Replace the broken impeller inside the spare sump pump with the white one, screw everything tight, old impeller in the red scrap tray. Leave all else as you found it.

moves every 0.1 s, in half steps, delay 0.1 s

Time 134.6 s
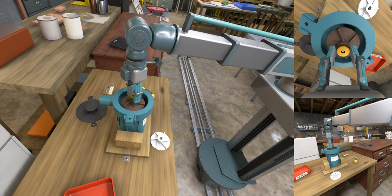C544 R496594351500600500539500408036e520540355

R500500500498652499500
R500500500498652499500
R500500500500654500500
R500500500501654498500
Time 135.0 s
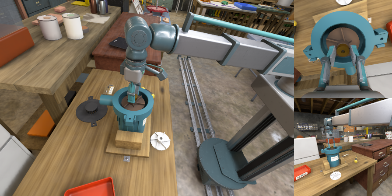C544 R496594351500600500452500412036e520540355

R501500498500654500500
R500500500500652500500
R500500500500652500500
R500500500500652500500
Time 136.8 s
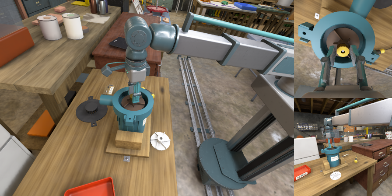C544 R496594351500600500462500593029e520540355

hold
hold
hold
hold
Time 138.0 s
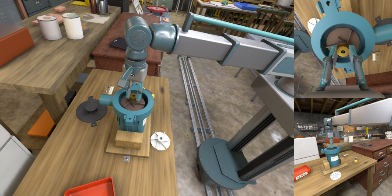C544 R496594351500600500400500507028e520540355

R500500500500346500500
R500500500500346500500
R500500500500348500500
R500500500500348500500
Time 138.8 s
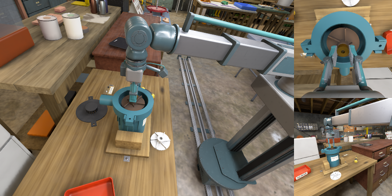C544 R496594351500600500515500401028e520540355

R498500499498346499500
R498500499498346499500
R498500499498346499500
R498500499498348499500
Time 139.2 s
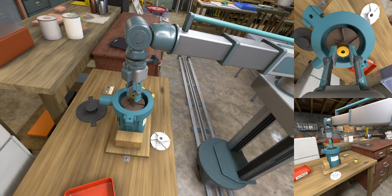C544 R496594351500600500587500450028e520540355

R498500499498348499500
R498500499498346499500
R498500499500346500500
R498500499500346500500
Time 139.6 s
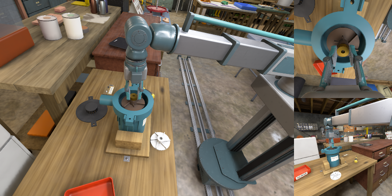C544 R496594351500600500593500537028e520540355

R500500500500346500500
R500500500500346500500
R500500500500374500500
R500500500500422500500
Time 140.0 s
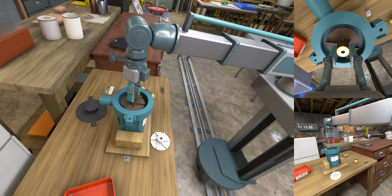C544 R496594351500600500540500592028e520540355

hold
R500500500500490500500
hold
hold
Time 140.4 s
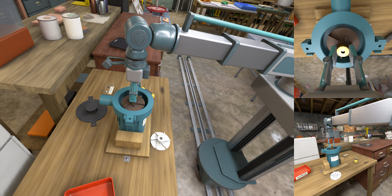C544 R496594351500600500507500600028e520540355

R500500500500500500510
R500500500500500500508
hold
hold
hold
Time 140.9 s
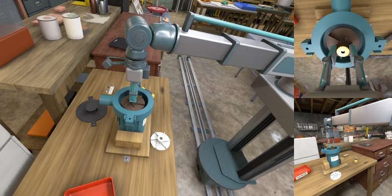C544 R496594351500600500506500600035e520540355

hold
R500500500500508500500
R500500500500550500500
R500500500500598500500
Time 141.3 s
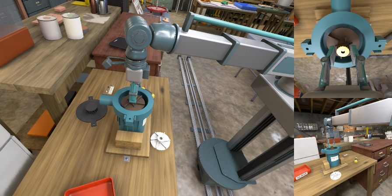C544 R496594351500600500509500600036e520540355

R500500500500634500500
R500500500500648500500
R500500500500652500500
R500500500500654500500
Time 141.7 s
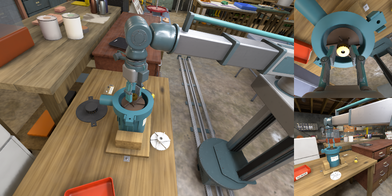C544 R496594351500600500581500558036e520540355

R500500500500654500500
R500500500500654500500
R500500500500652500500
R500500500500652500500
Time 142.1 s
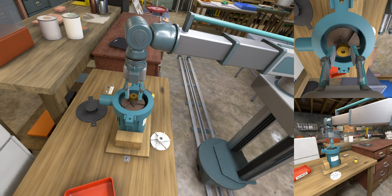C544 R496594351500600500596500473036e520540355

R500500500500652500500
R500500500498654499500
R500500500498654499500
R500500500500654500500
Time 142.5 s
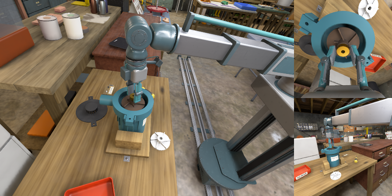C544 R496593351500600500539500408036e520540355

R500500500501652498500
R500500500501652498500
R500500500500654500500
R500500500500654500500
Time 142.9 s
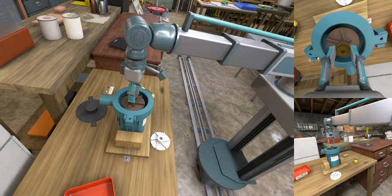C544 R496593351500600500452500412036e520540355

R500500500500654500500
R498500499500652500500
R500500500500652500500
R500500500500652500500
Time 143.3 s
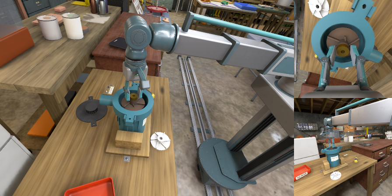C544 R496593351500600500402500482036e520540355

R500500500500654500500
R500500500500654500500
R500500500500654500500
R500500500500644500500
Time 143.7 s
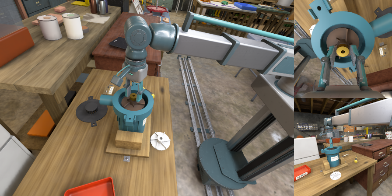C544 R496594351500600500425500566036e520540355

R500500500500604500500
hold
hold
R500500500500504500500
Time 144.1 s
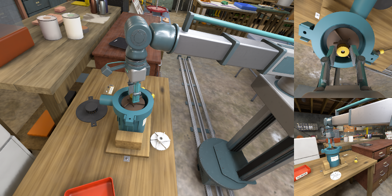C544 R496593351500600500461500592036e520540355

hold
hold
hold
R500500500500500500464
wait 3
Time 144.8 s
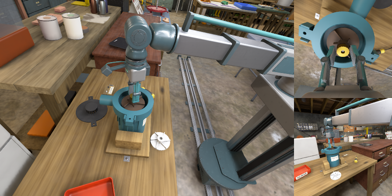C544 R496593351500600500462500593032e520540355

hold
hold
hold
hold
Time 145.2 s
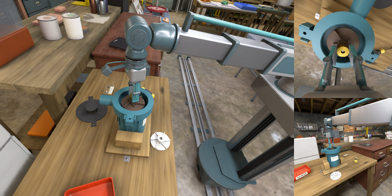C544 R496593351500600500462500593028e520540355

R500500500500472500500
R500500500500426500500
R500500500500382500500
R500500500500358500500
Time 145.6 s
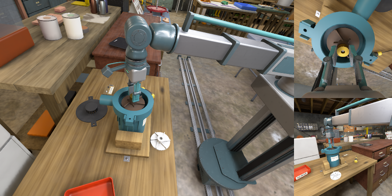C544 R496593351500600500441500581028e520540355

R500500500500348500500
R500500500500346500500
R500500500500346500500
R500500500500346500500
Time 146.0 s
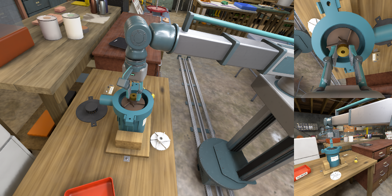C544 R496593351500600500402500518028e520540355

R500500500499346502500
R500500500499346502500
R500500500499348502500
R498500499499348502500
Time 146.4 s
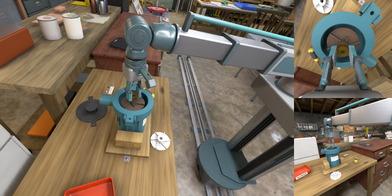C544 R496593351500600500433500426028e520540355

R498500499500348500500
R498500499500346500500
R498500499498346499500
R498500499498346499500
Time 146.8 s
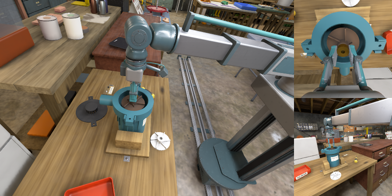C544 R496593351500600501515501401028e520540355

R498500499498346499500
R498500499498346499500
R498500499498346499500
R498500499498346499500
